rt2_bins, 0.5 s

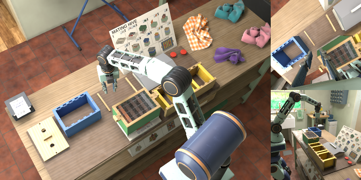R 562 145 1094, -1 0 -100, -33 -95 0, 32. Base. Camera -152 502 2403, 42 -30 -86, -56 -83 2

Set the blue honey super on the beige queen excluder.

0 165 190 84 128 126 189 196 128 128 128
